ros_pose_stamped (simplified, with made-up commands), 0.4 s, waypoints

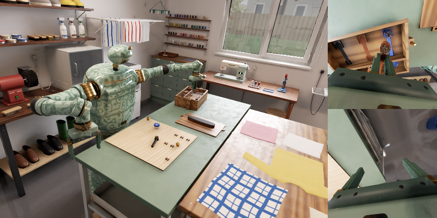R 432 -527 174, 1 0 -100, -21 -98 0, 110. L 396 629 159, 0 -1 -100, -32 -95 1, 13. Base. Camera 1112 -988 757, -48 77 -42, 83 56 7
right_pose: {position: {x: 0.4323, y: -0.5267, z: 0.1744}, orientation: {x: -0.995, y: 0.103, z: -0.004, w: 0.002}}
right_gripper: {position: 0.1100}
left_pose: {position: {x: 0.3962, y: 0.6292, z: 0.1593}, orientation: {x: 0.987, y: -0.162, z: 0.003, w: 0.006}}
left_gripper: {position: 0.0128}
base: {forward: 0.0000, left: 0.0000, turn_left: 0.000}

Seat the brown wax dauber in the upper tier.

right_pose: {position: {x: 0.4322, y: -0.5269, z: 0.1743}, orientation: {x: -0.995, y: 0.103, z: -0.004, w: 0.002}}
left_pose: {position: {x: 0.4003, y: 0.6914, z: 0.1391}, orientation: {x: 0.999, y: 0.051, z: 0.005, w: 0.003}}
left_gripper: {position: 0.0074}
base: {forward: 0.0000, left: 0.0002, turn_left: 0.000}
